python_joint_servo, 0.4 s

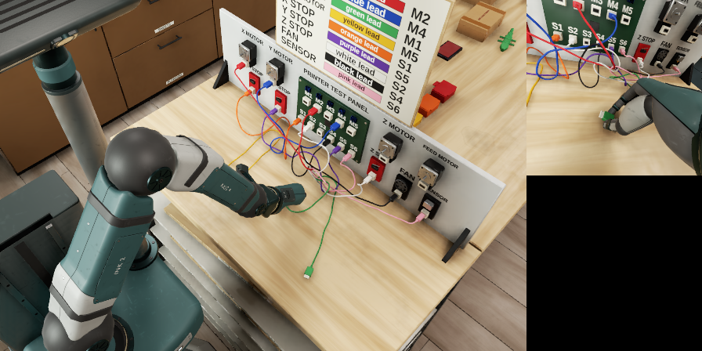R joints -91 29 122 -15 38, 17 546 16, -37 20 -91, 47 88 0, 4, tips 13 32 125, 16 59 126, 7 44 67. Torso joints 612. Base. Camera 496 30 1009, -45 42 -78, 69 73 -1
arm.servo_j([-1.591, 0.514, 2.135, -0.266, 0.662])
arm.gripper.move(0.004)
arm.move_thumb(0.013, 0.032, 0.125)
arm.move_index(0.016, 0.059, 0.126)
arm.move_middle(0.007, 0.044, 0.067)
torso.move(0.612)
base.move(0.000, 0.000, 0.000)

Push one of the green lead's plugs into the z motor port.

arm.servo_j([-1.572, 0.596, 2.219, -0.609, 0.978])
arm.gripper.move(0.000)
arm.move_thumb(0.015, 0.039, 0.124)
arm.move_index(0.016, 0.053, 0.124)
